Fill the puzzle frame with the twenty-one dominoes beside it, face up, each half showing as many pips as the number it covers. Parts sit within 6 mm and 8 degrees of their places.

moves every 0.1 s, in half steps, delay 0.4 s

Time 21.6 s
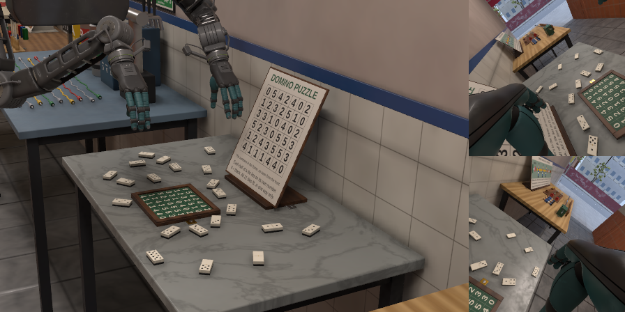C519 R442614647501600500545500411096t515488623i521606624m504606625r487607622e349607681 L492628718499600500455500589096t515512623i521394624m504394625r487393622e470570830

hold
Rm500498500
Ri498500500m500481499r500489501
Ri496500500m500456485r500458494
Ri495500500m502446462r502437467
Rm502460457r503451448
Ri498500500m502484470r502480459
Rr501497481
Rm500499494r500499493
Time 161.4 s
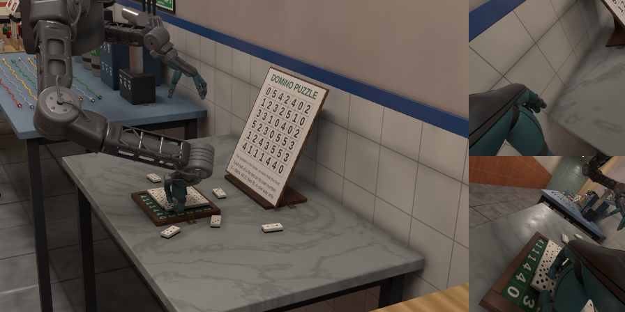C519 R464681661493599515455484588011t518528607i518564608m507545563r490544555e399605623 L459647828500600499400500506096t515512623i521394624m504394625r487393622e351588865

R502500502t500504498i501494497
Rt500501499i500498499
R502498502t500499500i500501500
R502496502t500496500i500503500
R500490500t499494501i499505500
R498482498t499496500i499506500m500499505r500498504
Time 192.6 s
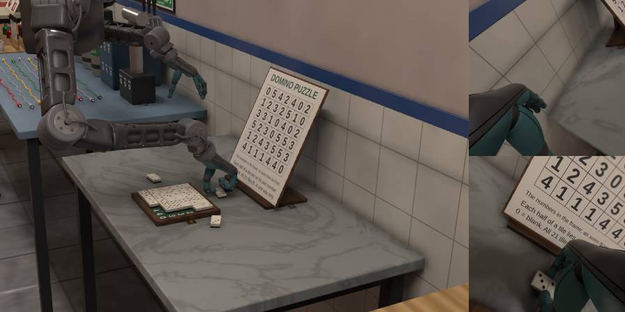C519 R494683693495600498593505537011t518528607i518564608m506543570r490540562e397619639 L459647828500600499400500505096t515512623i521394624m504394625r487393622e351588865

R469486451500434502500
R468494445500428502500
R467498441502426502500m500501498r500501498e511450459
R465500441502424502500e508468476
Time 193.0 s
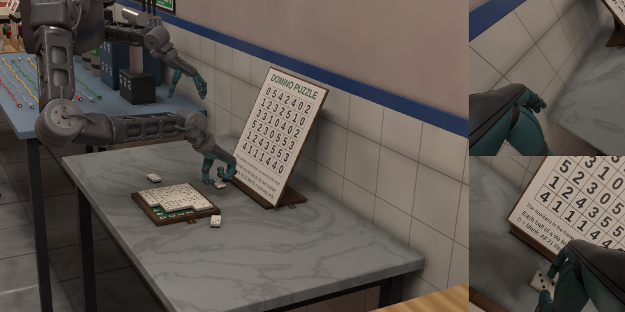C519 R492675690496600497587505549010t518528607i518564608m506543566r490540559e397613631 L459647828500600499400500505096t515512623i521394624m504394625r487393622e351588865

R465500443502424502500
R467500443500426502500
R467500443500426502500
R468504445501428504500
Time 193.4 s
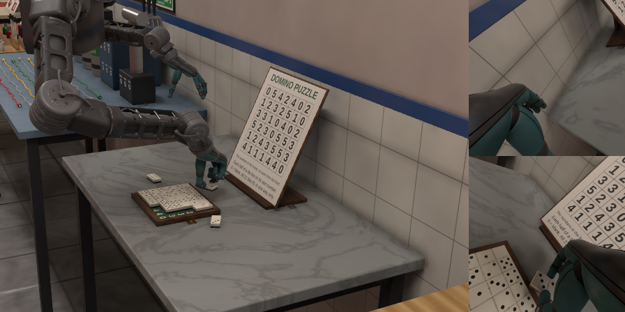C519 R485673679498600495551505586011t518528607i518564608m506544564r490542557e399600618 L459647828500600499400500505096t515512623i521394624m504394625r487393622e351588865

R469508451501434504500
R477512461500448502500
R483516473500464502500
R489514484500478502500
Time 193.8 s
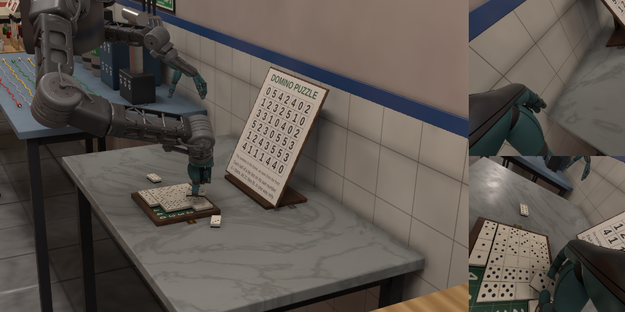C519 R478672667501600495497505600011t518528607i518564608m506544563r490542556e402595616 L459647828500600499400500506096t515512623i521394624m504394625r487393622e351588865

hold
R500502498
hold
hold
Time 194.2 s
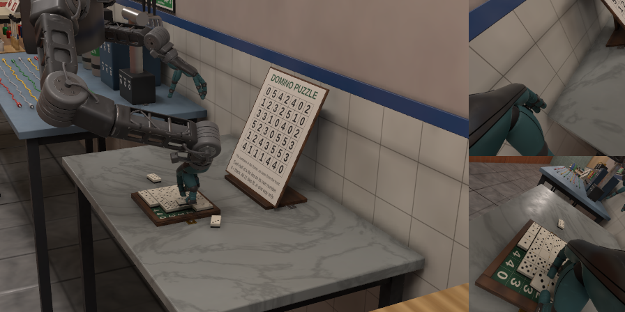C519 R472675658502600496459505591011t518528607i518564608m506544563r490542556e405595616 L459647828500600499400500505096t515512623i521394624m504394625r487393622e351588865

R500506502493498495500
R501512504486494490500
R501514504490496492500
R501512504
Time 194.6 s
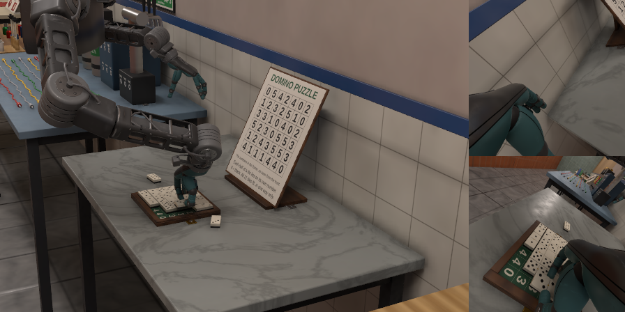C519 R472676657502600496455505589011t518528607i518564608m506544563r490542556e405596617 L459647828500600499400500505096t515512623i521394624m504394625r487393622e351588865

R503510506
R504506509502500502500
R503506506518500511500
R506506497534500518500
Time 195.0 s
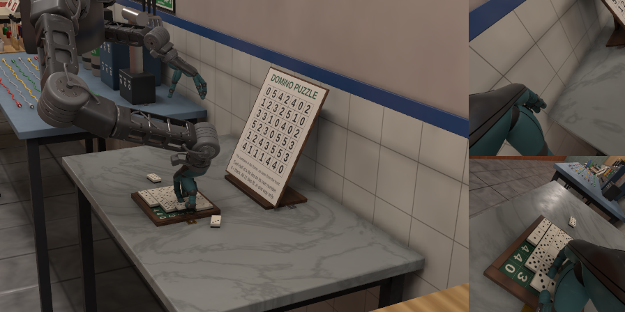C519 R472678658507599489453513588011t518528607i518564608m506544563r490542556e405596617 L459647828500600499400500505096t515512623i521394624m504394625r487393622e351588865

R506506497531500517500
R504504499522500508500
R502502500511500504500
Rt498503498m500501500r500501500
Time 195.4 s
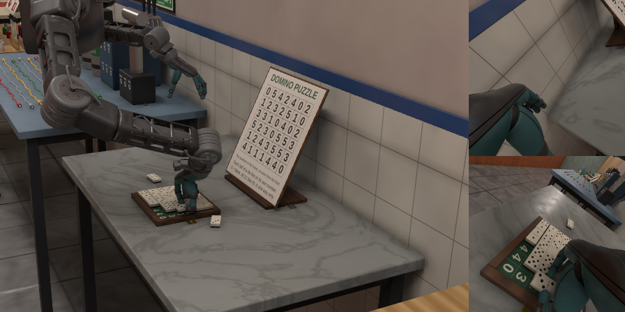C519 R472680659502600499453502588011t518528607i518564608m506544563r490542556e406598618 L459647828500600499400500506096t515512623i521394624m504394625r487393622e351588865

hold
R502500502
hold
Rt499502499i501496499
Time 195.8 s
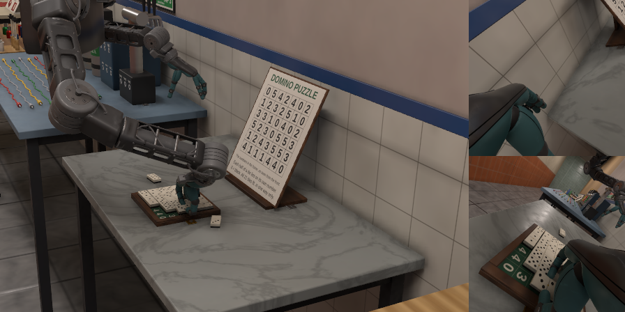C519 R472680659495599512453487587011t518528607i518564608m506545563r490542556e409601622 L459647828500600499400500505096t515512623i521394624m504394625r487393622e351588865

Rt499501500i500499500
R502498502t500498500i500502500
Rt499496501i499504500
R500494500t499494500i499505500
R500488500t499497500i499504500m500499504r500498504
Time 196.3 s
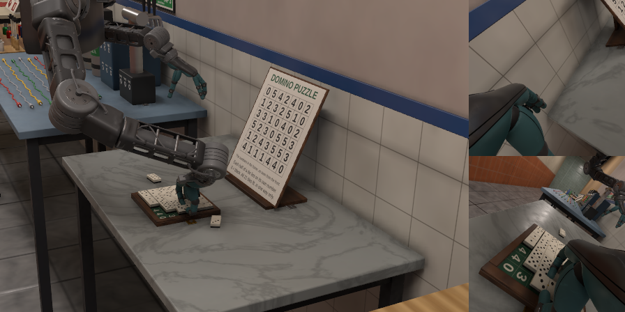C519 R472680659495599512453487587011t518528607i518564608m506545563r490543556e409601622 L459647828500600499400500505096t515512623i521394624m504394625r487393622e351588865

R498482502500502500500t500499499m500498507r500499505
R496478509500506500500m500498507r500499505
R489478520498516500500m500500506r500499506
R478482545496532499500m500500504
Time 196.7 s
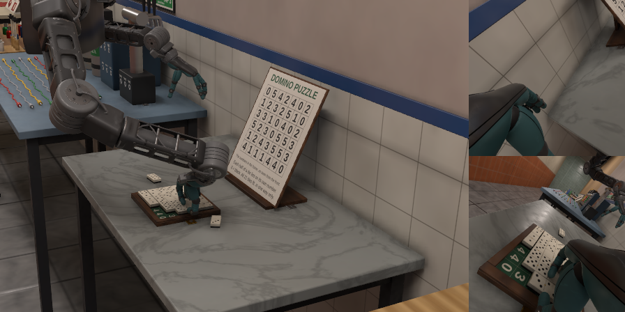C519 R473680659495599512453487587017t517524608i517568608m506545563r490543556e409601622 L459647828500600499400500505096t515512623i521394624m504394625r487393622e351588865

R466486569496548499500m500500503r500499504
R452492594494564499500m500500502e431468466
R448496605494574499500
R452498598496570499500
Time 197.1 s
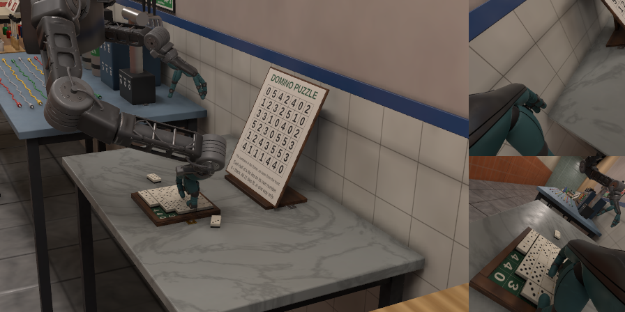C519 R472675661496599512458488590018t517523607i517570608m506543571r490541562e406599619 L459647828500600499400500505096t515512623i521394624m504394625r487393622e351588865

R459498589496562501500e455500498
R462498584496556501500e450526515
R462500584498554500500e441546531
R462500582498554500500e423568556
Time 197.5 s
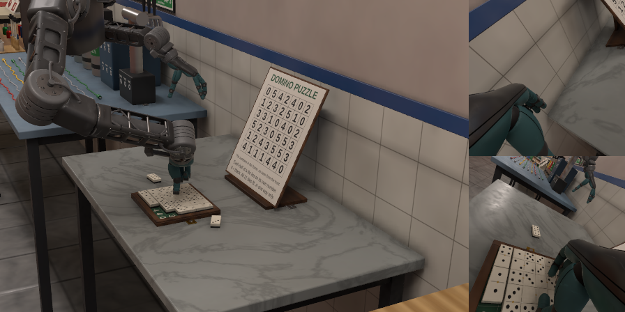C519 R463673679501600507502493600018t517523607i517570608m506543574r490540566e393593613 L459647828500600499400500506096t515512623i521394624m504394625r487393622e351588865

R466502581496556501500e404584588
R464510584496558503500e392588621
R467516575496554503500e397570630
R473520556496542501500e422544609
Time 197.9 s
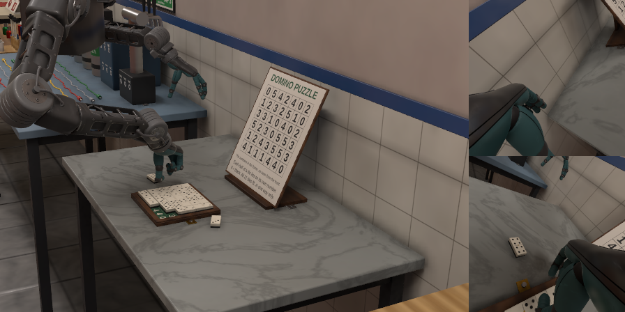C519 R454673698502600503544496590018t517523607i517570608m506544574r490540566e382598616 L459647828500600499400500505096t515512623i521394624m504394625r487393622e351588865

R486522533496526501500
R494522513
R500518502
hold
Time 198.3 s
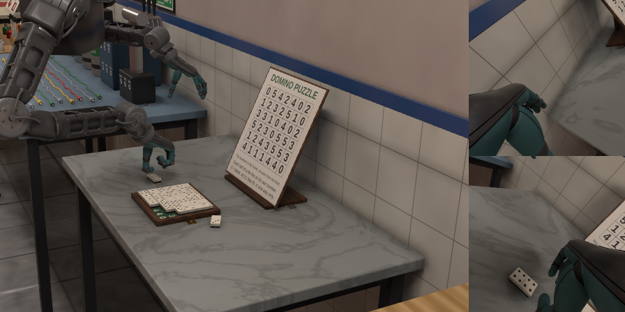C519 R447675715500600502577499564018t517523607i517570608m506544574r490540566e361615639 L459647828500600499400500505096t515512623i521394624m504394625r487393622e351588865

R500502500
hold
hold
R496508503500502500500
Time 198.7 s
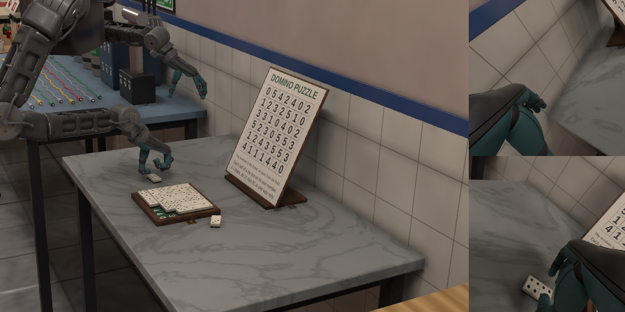C519 R445680719500600500584500554018t517523607i517570608m506544574r490540566e355618649 L459647828500600499400500505096t515512623i521394624m504394625r487393622e351588865

R493516507
R493520507
R496520503
R500514500
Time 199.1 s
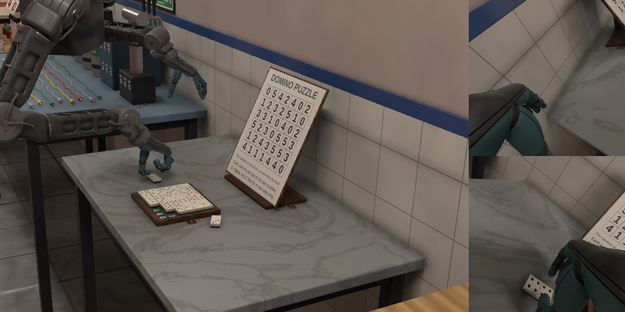C519 R445680719500600500584500554018t517523607i517570608m506544574r490540566e355618649 L459647828500600499400500505096t515512623i521394624m504394625r487393622e351588865

hold
hold
hold
Rt500506500i501494500
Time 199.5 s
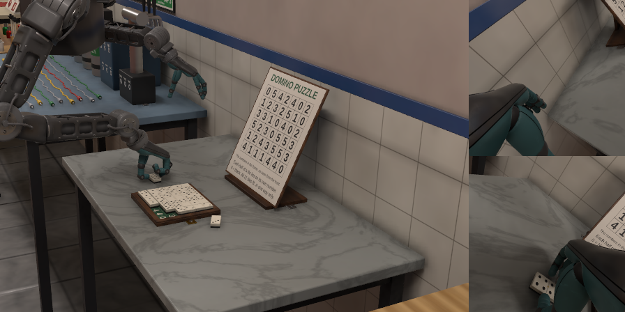C519 R444684720500600500584500554018t517523607i517570608m506544574r490540566e354618651 L459647828500600499400500505096t515512623i521394624m504394625r487393622e351588865

Rt500512500i501488500
Rt500511500
Rt500503500i500499499
Rt500499498i501497497m500500499r500500499
Rt500502497i501495496m500500497r500500497
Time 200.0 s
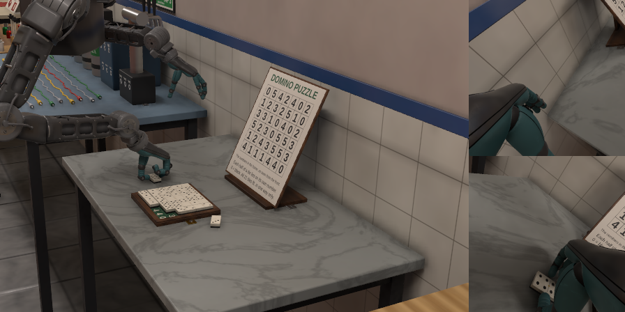C519 R444685720500600500584500554014t517526607i517566608m506544574r490540566e354618651 L459647828500600499400500505096t515512623i521394624m504394625r487393622e351588865

R500500500t500503497i501494497
R500494500t501504498m500500497r500500497
R500488498t501506497i501492497m500500497r500500497
R501470492m500500497r500500497
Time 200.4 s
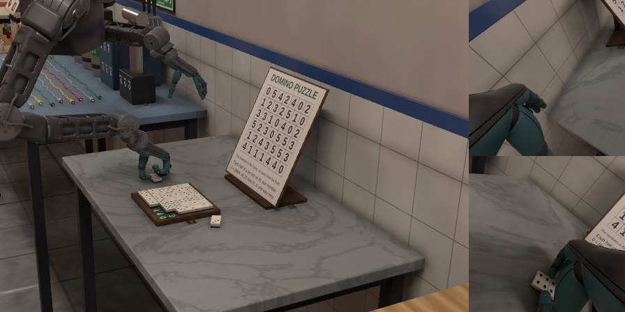C519 R444684720500600500584500554011t517527607i518564608m506544574r490540566e354618651 L459647828500600499400500505096t515512623i521394624m504394625r487393622e351588865

R503454481500502500500m500500497r500500497
R509454458
R512464433500502500500m500500497r500501497
R516478406500504500500
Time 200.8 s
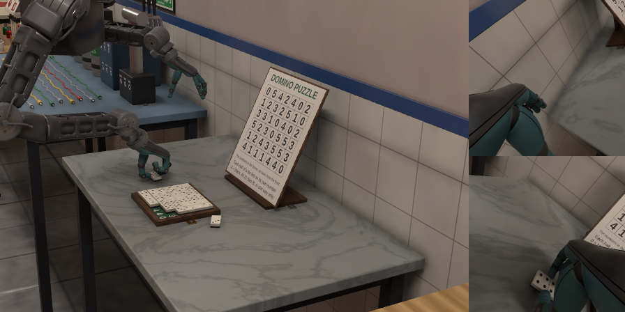C519 R444682720500600500584500554010t518528607i518564608m506544569r490540561e354618650 L459647828500600499400500505096t515512623i521394624m504394625r487393622e351588865

R517492391500506500500m500500497
R518498385500506500500m500501498r500501499
R520500385500506500500
R522500382500506500500
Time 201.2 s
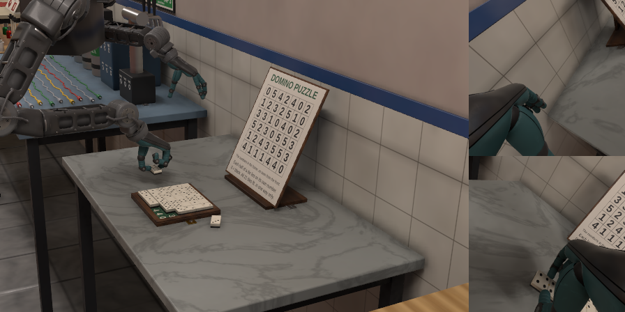C519 R446673709500600500585500552010t518528607i518564608m506544566r490541558e354614642 L459647828500600499400500506096t515512623i521394624m504394625r487393622e351588865

R520504385498506500500t499505498m500501499r500501499
R518506395498504500500e521434449
R514510410500504500500
R510514433
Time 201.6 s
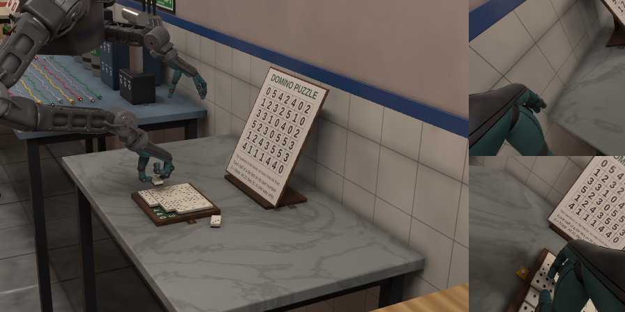C519 R449673683500600501587500548011t518528607i518564608m506545563r490542557e356599625 L459647828500600499400500506096t515512623i521394624m504394625r487393622e351588865

R506516456498502500500
R504512479
R501504494
hold
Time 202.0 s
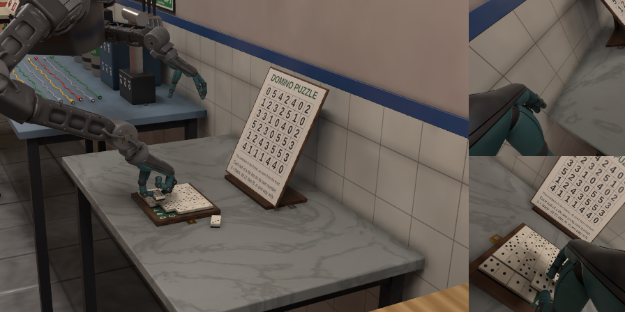C519 R453674662500600500589500545011t518528607i518564608m506545563r490543556e361584613 L459647828500600499400500506096t515512623i521394624m504394625r487393622e351588865

hold
R502506498499498504500
R501514496497498507500
R504514497499498504500
R500514502
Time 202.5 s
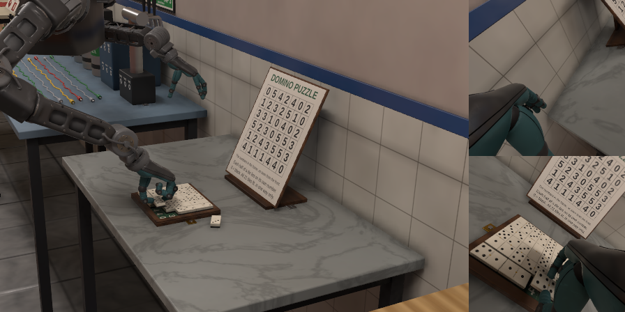C519 R454676657500600500589500545011t518528607i518564608m506545563r490543556e363581611 L459647828500600499400500505096t515512623i521394624m504394625r487393622e351588865

R501510508
R502506512502500498500
R499506506509500482500
R496506501518500466500
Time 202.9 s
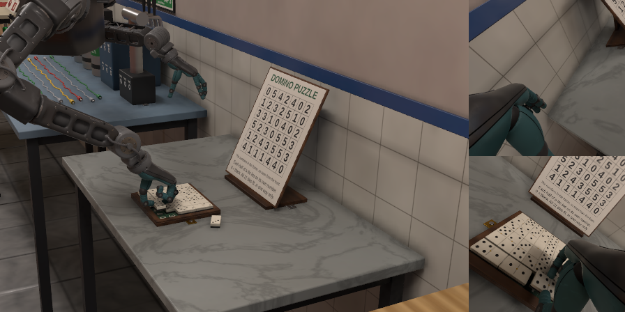C519 R454678657497600499589503546011t518528607i518564608m506545563r490543556e366582610 L459647828500600499400500505096t515512623i521394624m504394625r487393622e351588865

R496506499517500469500
R498506498510500478500
hold
R500502500502500498500
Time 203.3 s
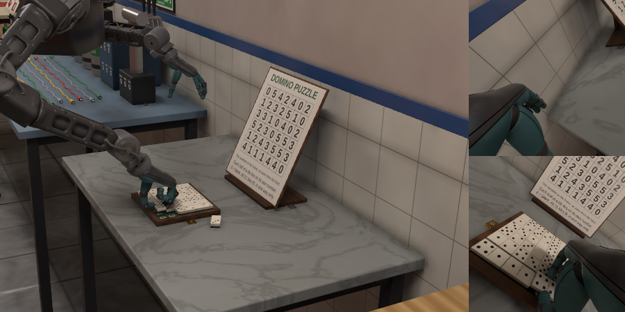C519 R454680658502600501589497546012t518527608i518563608m506545563r490543556e364584611 L459647828500600499400500506096t515512623i521394624m504394625r487393622e351588865

hold
hold
hold
hold
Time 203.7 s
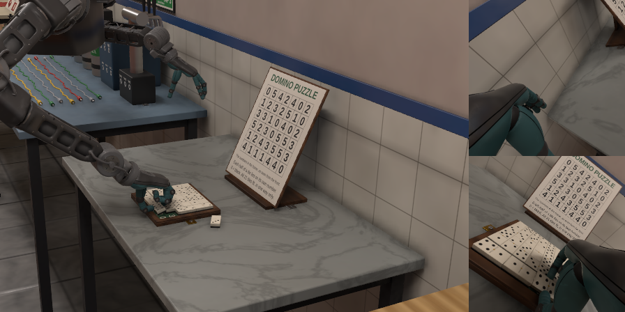C519 R454681658519598510586478545012t518527608i518563608m506545563r490543556e362582611 L459647828500600499400500505096t515512623i521394624m504394625r487393622e351588865

Rt500504498i501496499
R500500500t500501500i500499500
R500498500t500498500i500501500
R500496502t499496500i499504500
R502490502t499494499i499507499m500500501r500500501
R502484500t499496499m500499505r500499505
R506478497500502500500t500500499m500498507r500497506
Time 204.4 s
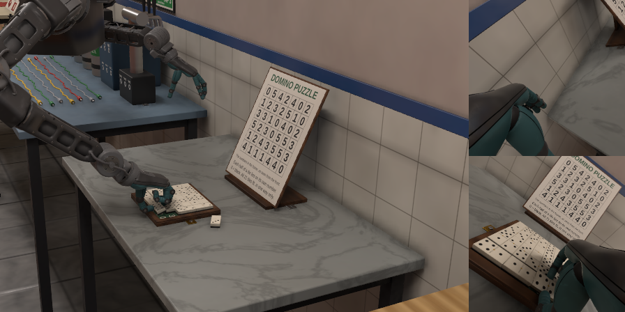C519 R454681658519598510586478545012t518527608i518563608m506545563r490543556e362582611 L459647828500600499400500505096t515512623i521394624m504394625r487393622e351588865

R513474496498506502500i500501500m500498508r500498507
R533476490497514505500m500500506r500499505
R554480484497522507500m500500504r500500504
R575488476496528511500
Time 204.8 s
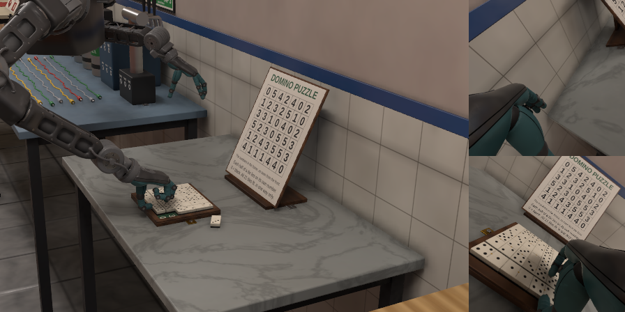C519 R454678658519598510587478545021t517522607i517570607m506545566r490542559e361581611 L459647828500600499400500505096t515512623i521394624m504394625r487393622e351588865

R588494470494534513500m500500501
R594498469494536513500
R590502472496536513500
R585506473498532513500
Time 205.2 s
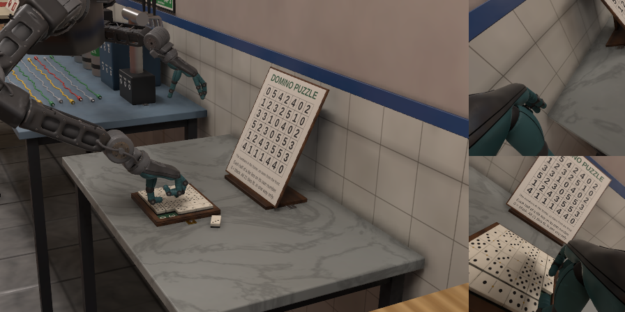C519 R463673655516599506592483534019t517523606i517570607m506543573r490540565e358586615 L459647828500600499400500506096t515512623i521394624m504394625r487393622e351588865

R573512475498528511500
R553518480497522509500
R534524488499514504500
R515524495498506502500
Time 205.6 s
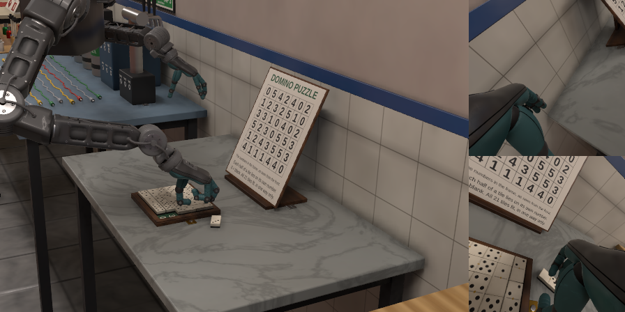C519 R482673648506600501599494509018t517523606i517570607m506544574r490540566e367605625 L459647828500600499400500505096t515512623i521394624m504394625r487393622e351588865

R504520497
R500512498
R500504500
hold
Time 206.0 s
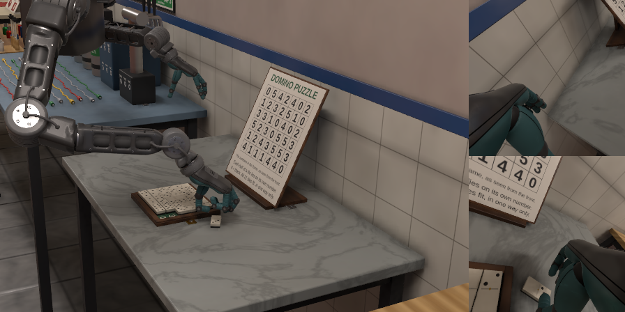C519 R492678645500600500600500495018t517524606i517570607m506544574r490540566e379614631 L459647828500600499400500505096t515512623i521394624m504394625r487393622e351588865

hold
R499506506
R498514511
R499520508
R500522502
